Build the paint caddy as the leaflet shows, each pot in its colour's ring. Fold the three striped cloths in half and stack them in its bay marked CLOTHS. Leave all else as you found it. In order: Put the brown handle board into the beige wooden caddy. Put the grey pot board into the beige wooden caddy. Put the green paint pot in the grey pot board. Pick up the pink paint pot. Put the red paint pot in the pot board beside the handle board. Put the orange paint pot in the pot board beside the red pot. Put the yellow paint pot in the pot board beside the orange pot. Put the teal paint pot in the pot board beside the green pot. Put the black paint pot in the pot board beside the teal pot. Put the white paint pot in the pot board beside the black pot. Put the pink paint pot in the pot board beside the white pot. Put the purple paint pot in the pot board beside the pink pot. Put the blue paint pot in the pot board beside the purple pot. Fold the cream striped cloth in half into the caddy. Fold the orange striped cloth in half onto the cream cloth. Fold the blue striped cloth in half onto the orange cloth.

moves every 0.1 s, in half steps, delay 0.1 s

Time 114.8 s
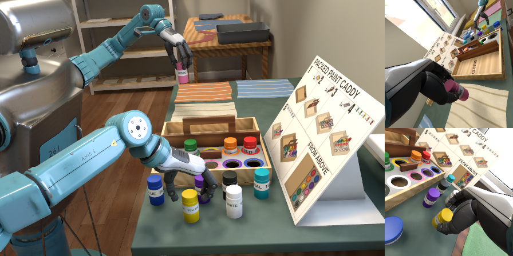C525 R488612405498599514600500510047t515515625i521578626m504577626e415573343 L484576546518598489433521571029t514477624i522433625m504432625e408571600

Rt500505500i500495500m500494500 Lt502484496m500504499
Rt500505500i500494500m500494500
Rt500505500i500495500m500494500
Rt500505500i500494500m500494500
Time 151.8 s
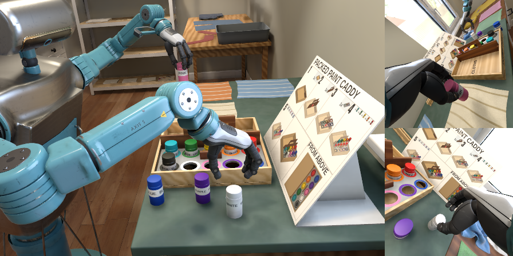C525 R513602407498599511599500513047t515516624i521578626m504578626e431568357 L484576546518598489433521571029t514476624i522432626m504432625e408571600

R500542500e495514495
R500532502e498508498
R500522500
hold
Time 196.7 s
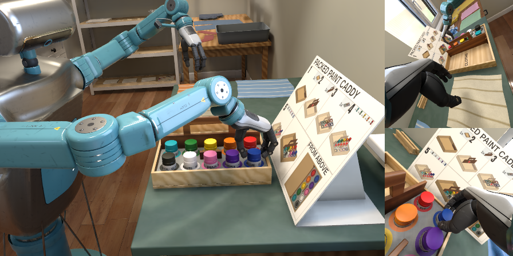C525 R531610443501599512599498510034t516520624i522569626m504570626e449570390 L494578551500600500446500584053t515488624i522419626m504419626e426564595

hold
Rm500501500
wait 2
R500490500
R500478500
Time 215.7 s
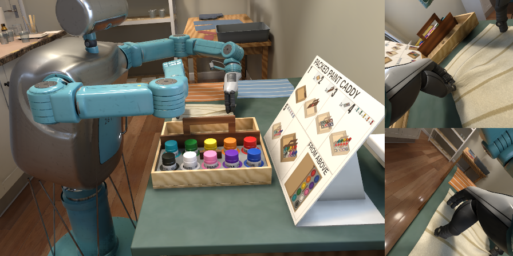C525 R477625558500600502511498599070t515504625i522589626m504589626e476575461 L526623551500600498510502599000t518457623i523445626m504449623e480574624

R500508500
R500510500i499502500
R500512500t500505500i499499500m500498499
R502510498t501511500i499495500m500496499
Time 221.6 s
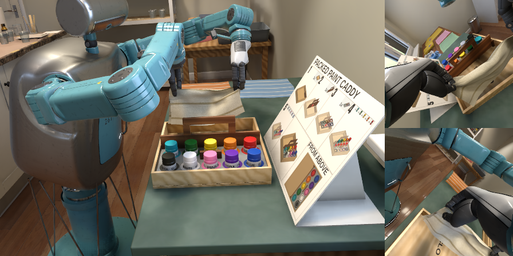C525 R479588506500600499505501600000t517544621i522559625m504556625e463555416 L528585504500600500506500600000t518457623i523445626m504449623e495554587

R502502441500498502500 L503502443
R501502445 L501502447
R500500453 L501502455
R500500465 L501502467e498492466
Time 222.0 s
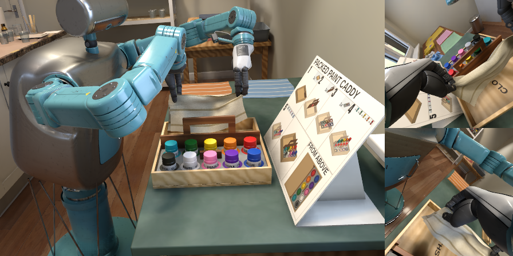C525 R479588493500600499505501600000t517544621i522559625m504556625e457559407 L529586492500600500505500600000t518457623i523445626m504449623e496554576

R500500476 L500502478
R500500486 L500500488
L501500494
hold
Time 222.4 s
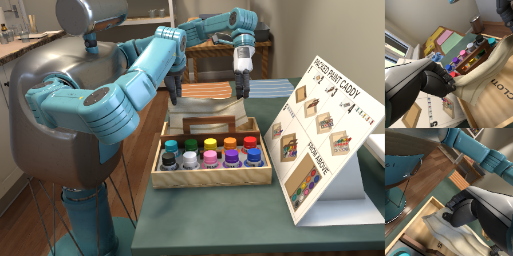C525 R479588489499600499504501600000t517544621i522559625m504556625e453560403 L529586487501600500505500600000t518457623i523445626m504449623e496553570

hold
hold
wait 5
R500502498496498499500 L500502500496498501500
R499506496494498499500 L500506498494498501500
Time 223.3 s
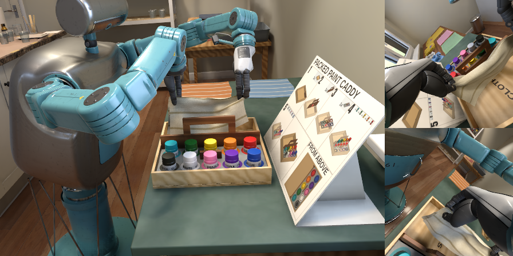C525 R479588489500600499504501600000t517544621i522559625m504556625e453560403 L529586487501600500505500600000t518457623i523445626m504449623e496553570

R499508496490500500500 L501510496490500502500
R499510494486500500500 L501510492484500503500
R499514492480500501500 L501514492480500501500
R498518490478500502500e509478515 L501518492478500502500
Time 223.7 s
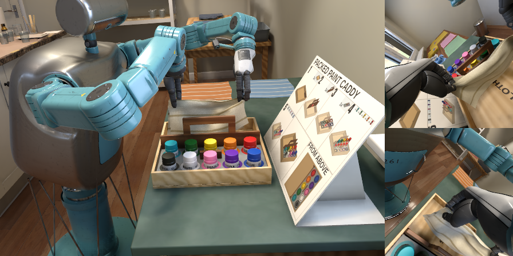C525 R479590487500599490504510599000t517544621i522559625m504555625e454559404 L529588486499600490504510599000t518457623i523445626m504449623e497556573

R498518490478500502500 L500518490478500502500
R498516490478500500500 L500518490476500502500
R498518490478500500500 L500518490476500502500
R498518490478500500500 L501518492476500502500
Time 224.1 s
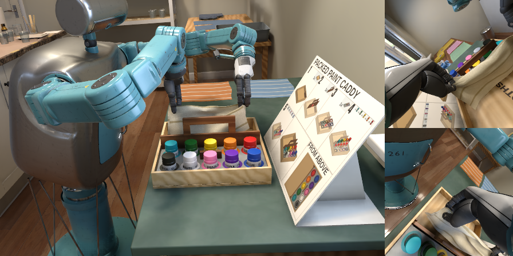C525 R479594484499596473504527596000t517544621i522559625m504555625e456555408 L529592483499596474504526596000t518457623i523445626m504449623e498564578

R498516490480500501500 L501516492480500501500
R497512492482500501500 L501516492482500501500
R499510494488500500500 L501510494486500500500
R500508498492500499500 L502508498492500499500
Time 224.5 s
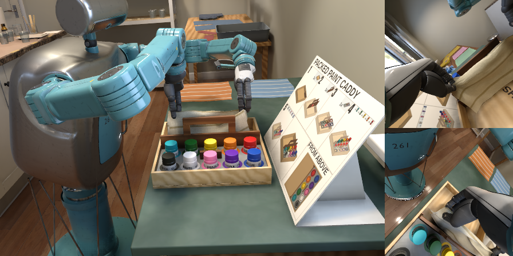C525 R478597482499592460504540592000t517543621i522559625m504555625e459553412 L529595481498592460503540592000t518457623i523445626m504449623e498572582

R500504498
L500500498
hold
hold
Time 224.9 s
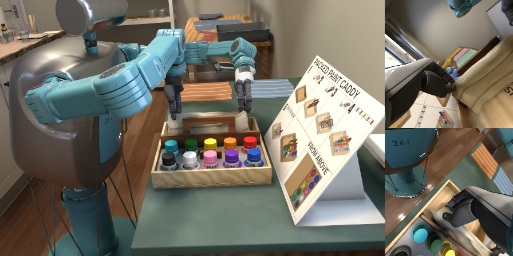C525 R478598482499591458504542591000t517543621i522559625m504555625e460552413 L529595480498591458504542591000t518457623i523445626m504449623e498574582

hold
hold
hold
hold
hold
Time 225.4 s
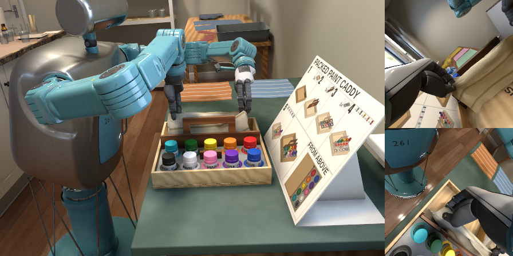C525 R478597482499591458504542591000t517543621i522559625m504555625e459552413 L529595480498591458504542591000t518457623i523445626m504449623e498574582

hold
hold
hold
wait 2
R503498493500500502500 L502500489
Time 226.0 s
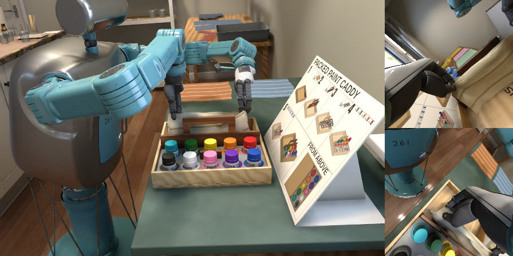C525 R478597482499591458504542591000t517543621i522559625m504555625e459552413 L529595480498591458504542591000t518457623i523445626m504449623e498574582

R506498485498502502500 L507500479498500500500
R509498480 L508500474
R508500485 L506500477e502492475
R506508497 L505506493
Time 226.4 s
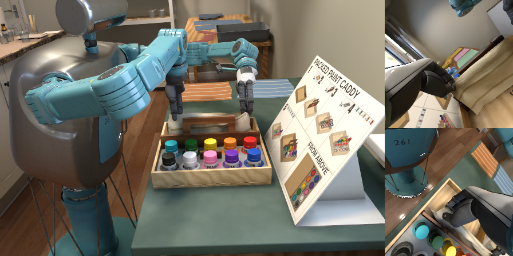C525 R479597479498590457504543590000t517543621i522559625m504555625e459553411 L531595477498590457504543590000t518457623i523445626m504449623e498575578

R502516510 L504512510
R501516520 L504516524
R500512522 L503512528
R502510522 L501510528
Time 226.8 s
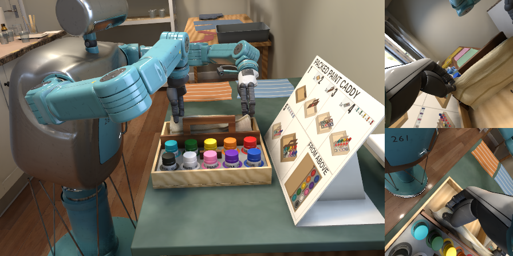C525 R480600480498590457504543590000t517543621i522559625m504555625e460554412 L532597478498590457504543590000t518457623i523445626m504449623e498575579

R502510524 L501508528
R502510524 L501508528
R500510522e511498516 L501508528
R501512520e509496515 L500512526
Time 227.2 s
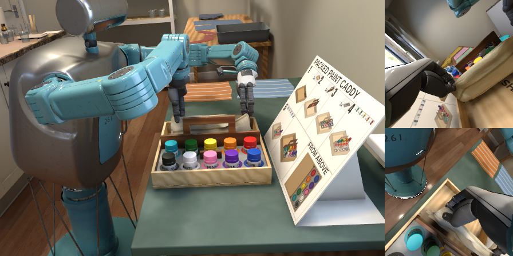C525 R480601485498590457504543590000t517543621i522559625m504555625e463554416 L532599483498590457504543590000t518457623i523445626m504449623e497577585

R501514520 L502516522
R501514518 L502516522
R501516518 L501516520
R501516520 L501516520
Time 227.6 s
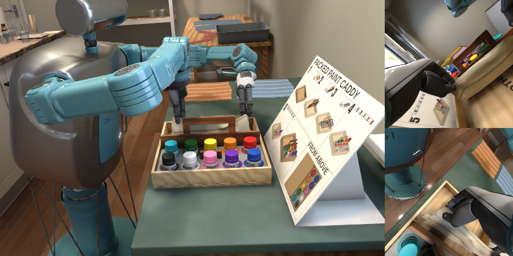C525 R480605490498590457504543590000t517543621i522559625m504555625e465554420 L532602489498590457504543590000t518457623i523445626m504449623e496579589

R501516520 L499518520
R501518520 L500520522
R499520520 L502522524
R500522522 L502524522
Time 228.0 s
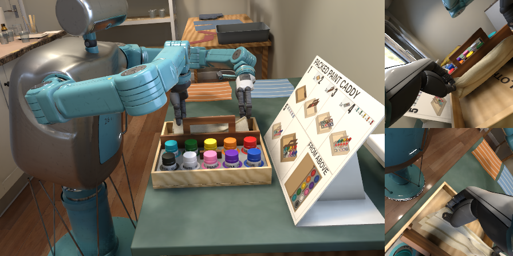C525 R481608494498590457504543590000t517543621i522559625m504555625e467556423 L532606494498590457504543590000t518457623i523445626m504449623e495582593

R502522522 L502524522e495506519
R501520518 L501524520
R500518514502500500500 L501522518
R500516512 L498522514
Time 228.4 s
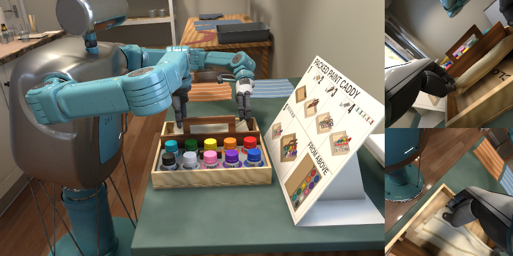C525 R481613498498590457504543590000t517543621i522559625m504555625e469558427 L532611498498590457504543590000t518457623i523445626m504449623e494584597

R500516512 L500520512
R501512508 L502514510
R500504502
hold
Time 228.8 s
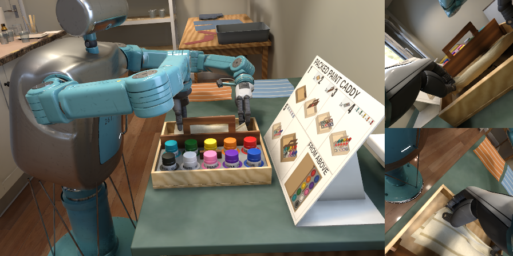C525 R481616501498591458504542591000t517543621i522559625m504555625e470560429 L532615501498590457504543590000t518457623i523445626m504449623e493586599

hold
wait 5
L500500498
R502500500498498500500t501513494i498486494m500495497 Lt500482492i497516493m500503498
Rt499501500i499494498m500501499 L500502498502500500500t498497498i498504497m500496500
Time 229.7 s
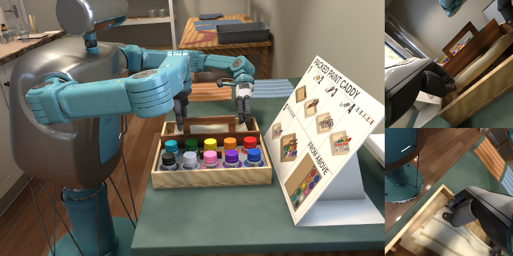C525 R481616501498591458504542591000t517543621i522559625m504555625e470560429 L532615501498590457504543590000t518457623i523445626m504449623e493586599

R500500500500500500500t498491503i499500500m500505501 Lt498505501i499500500m500495502
R500498500502500500500t499485503i500505500m500509501 L500500498502500500500t498513501i500493499m500488502
R500498498504500499500t499487503i500504501m500505501 L499500496504500501500t498510502i500497500m500492503
R500498498504500501500t500489501i500508500m500507500 L499500496504500501500t499511501i500492500m500490501
